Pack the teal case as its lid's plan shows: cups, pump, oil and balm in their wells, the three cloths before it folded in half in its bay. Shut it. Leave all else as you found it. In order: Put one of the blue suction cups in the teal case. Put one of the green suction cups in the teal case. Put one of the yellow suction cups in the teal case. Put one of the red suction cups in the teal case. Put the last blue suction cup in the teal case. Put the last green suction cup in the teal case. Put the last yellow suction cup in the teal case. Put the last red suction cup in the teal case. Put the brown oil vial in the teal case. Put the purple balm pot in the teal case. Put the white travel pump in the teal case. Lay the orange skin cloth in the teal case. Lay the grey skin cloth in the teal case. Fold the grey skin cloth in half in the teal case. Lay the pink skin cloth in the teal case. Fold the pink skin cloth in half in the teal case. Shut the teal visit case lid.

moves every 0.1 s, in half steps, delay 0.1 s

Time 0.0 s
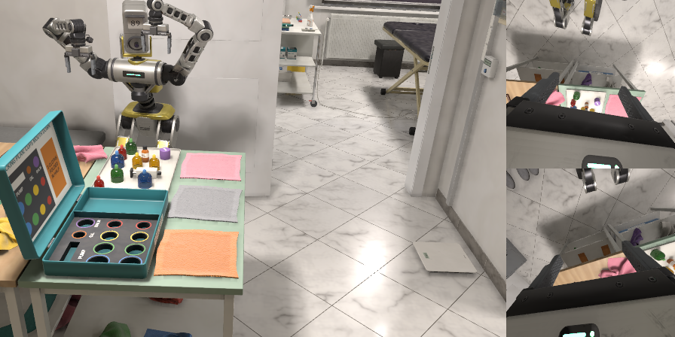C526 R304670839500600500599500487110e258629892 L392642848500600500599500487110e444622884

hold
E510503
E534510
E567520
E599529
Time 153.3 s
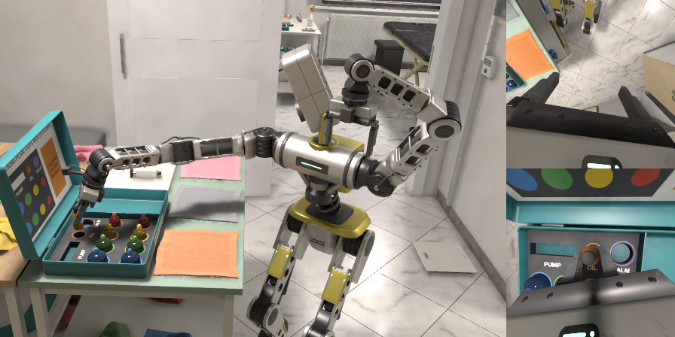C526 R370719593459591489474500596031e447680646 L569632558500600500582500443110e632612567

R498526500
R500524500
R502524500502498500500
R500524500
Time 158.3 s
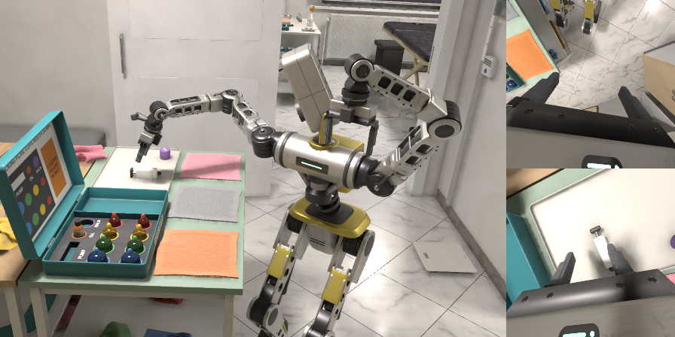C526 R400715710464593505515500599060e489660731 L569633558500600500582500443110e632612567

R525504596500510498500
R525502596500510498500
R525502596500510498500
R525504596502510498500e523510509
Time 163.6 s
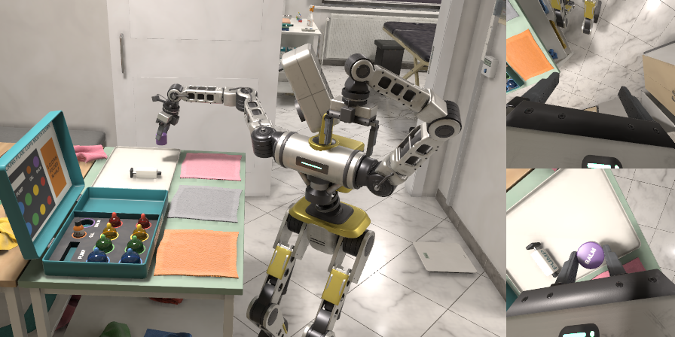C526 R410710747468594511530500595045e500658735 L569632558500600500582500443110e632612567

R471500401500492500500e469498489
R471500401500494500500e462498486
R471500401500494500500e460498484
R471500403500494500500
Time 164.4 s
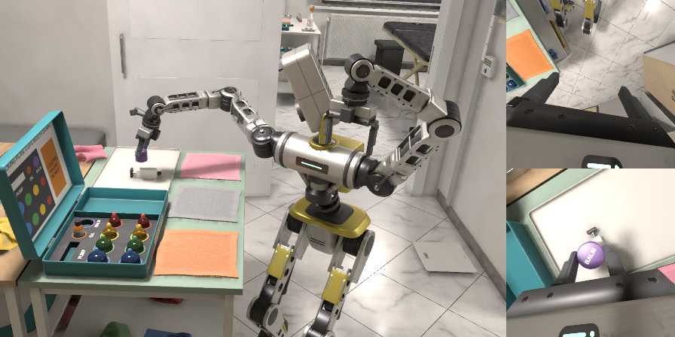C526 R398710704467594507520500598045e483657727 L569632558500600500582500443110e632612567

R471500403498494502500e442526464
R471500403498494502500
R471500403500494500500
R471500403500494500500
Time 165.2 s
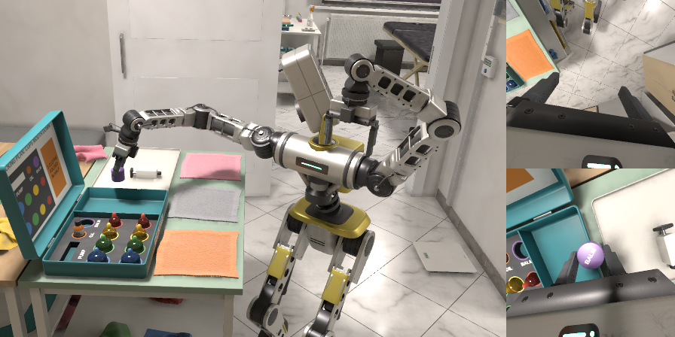C526 R384711658466594503510500600045e454674701 L569632558500600500582500443110e632612567

R471500401500494502500e457538406
R471500401500494502500
R471498401500492502500
R471500403500492500500
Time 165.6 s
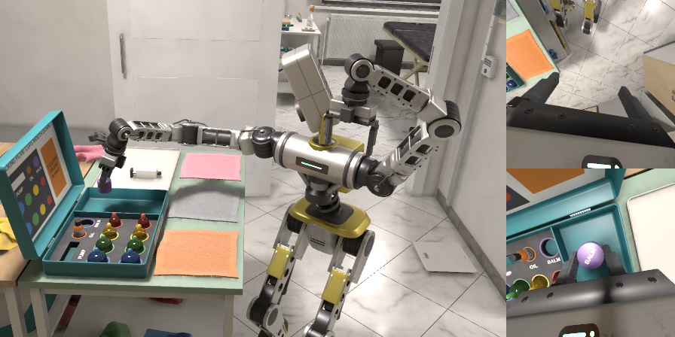C526 R378711639466594502506500600045e447680685 L569632558500600500582500443110e632612567

R471500403500494500500
R473504404500494502500
R477516424498494502500
R484528449
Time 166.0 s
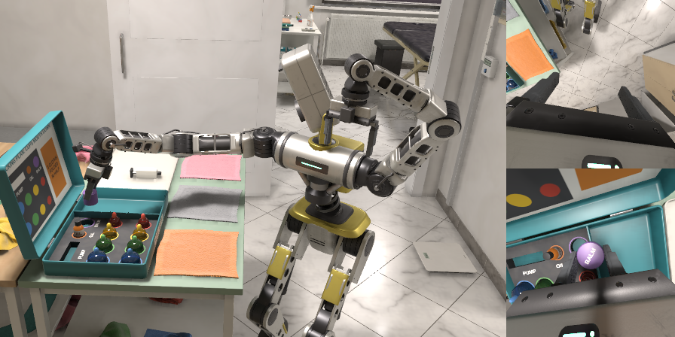C526 R372711615466594500500500600045e445680657 L569632558500600500582500443110e632612567

R491532477
R497528492
R498516500
hold
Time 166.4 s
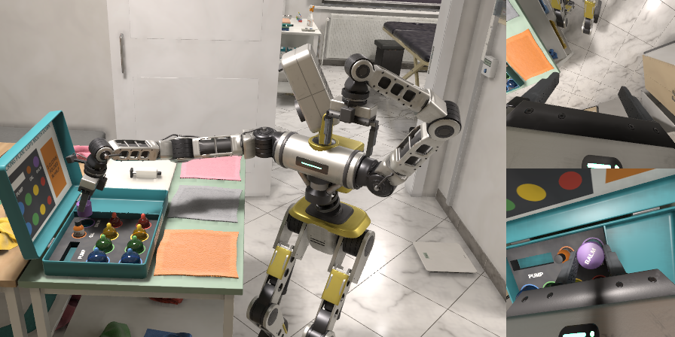C526 R370718610466594499499500600045e445681654 L569632558500600500582500443110e632612567

hold
hold
R500516500502500500500
R498532498
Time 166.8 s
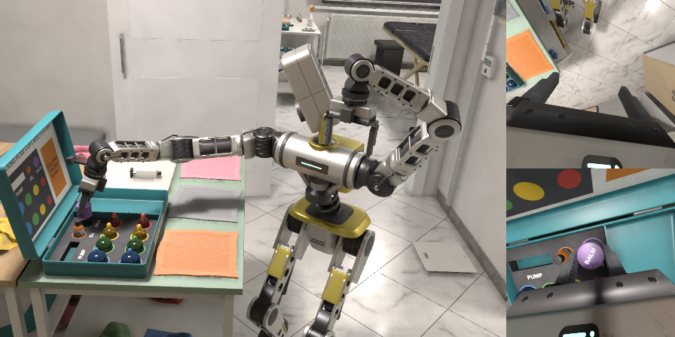C526 R370718611466594499499501600045e445681654 L569632558500600500582500443110e632612567

R498534498
R500526500
R500522502
R500524502
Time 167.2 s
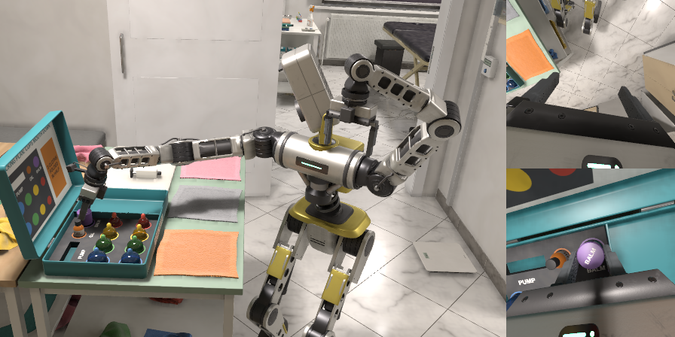C526 R370725610466594500499500600045e446684654 L569632558500600500582500443110e632612567

R500524500
R500522500
R500518500
R500512500
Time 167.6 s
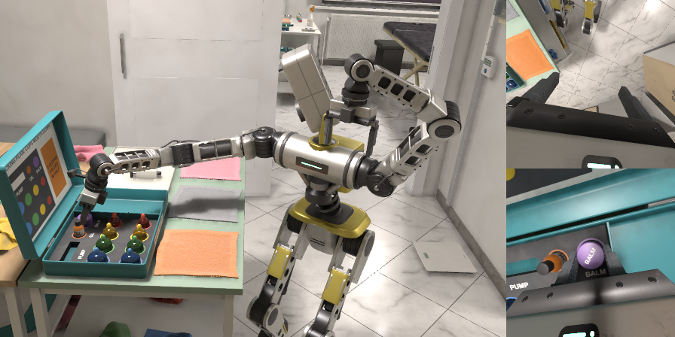C526 R370730611466594500499500600045e446686654 L569632558500600500582500443110e632612567

hold
hold
hold
R500502500500498500505
R500502498
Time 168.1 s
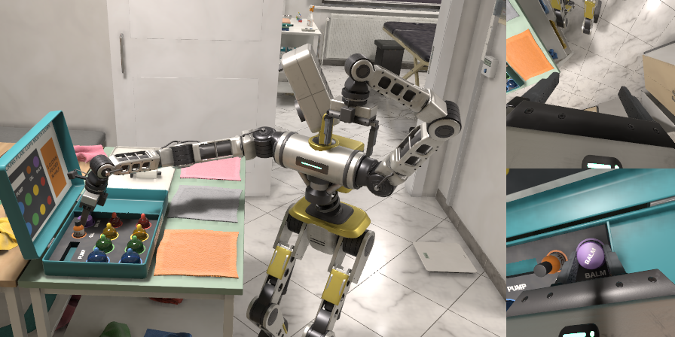C526 R370731610466594500499500600047e446687654 L569632558500600500582500443110e632612567

hold
hold
R500498500
hold
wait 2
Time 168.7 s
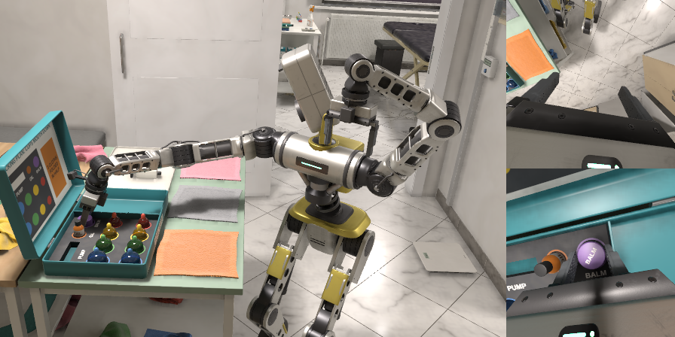C526 R370731610466594500498500600050e446687654 L569632558500600500582500443110e632612567

R500488500
R500476500
R500462500
R500456500
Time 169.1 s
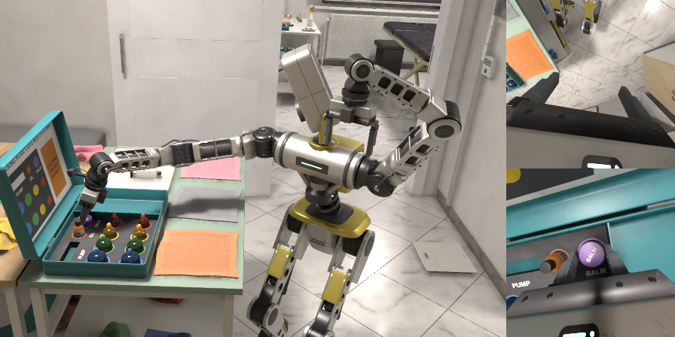C526 R370726610466594500498500600050e446684654 L569632558500600500582500443110e632612567

R500452500
R502452504500500500497
R512454519
R521462540
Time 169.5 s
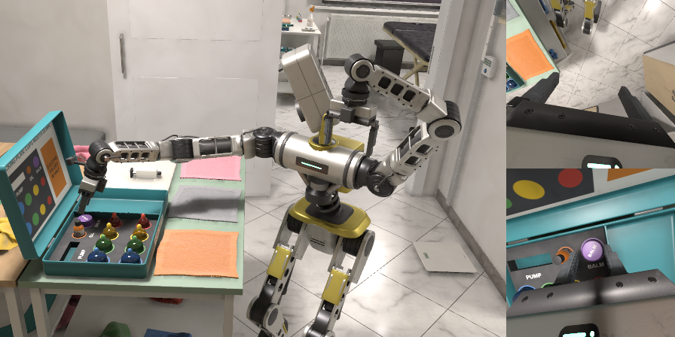C526 R370717611466594500498500600047e445681654 L569632558500600500582500443110e632612567

R526482568
R528498585
R529506593
R529506593500498498497
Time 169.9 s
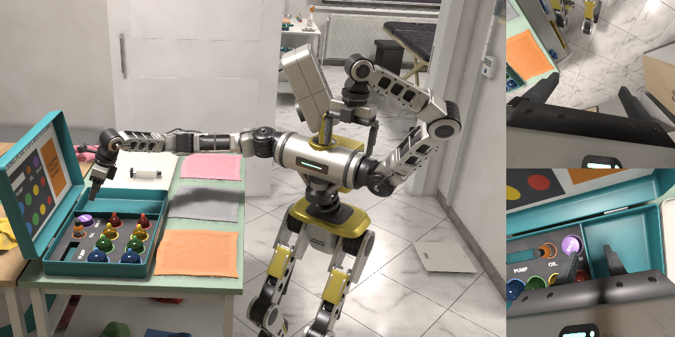C526 R377714629465594500498500600047e446682677 L569632558500600500582500443110e632612567

R529506593
R527506594
R527506594500498500500
R529506593
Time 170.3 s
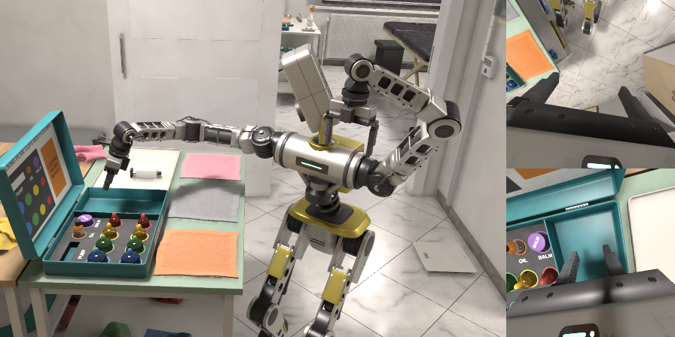C526 R383715649465594499497500600044e453676699 L569632558500600500582500443110e632612567

R529506593500498498500
R527506594
R527506594
R529504593500498500500e556458550
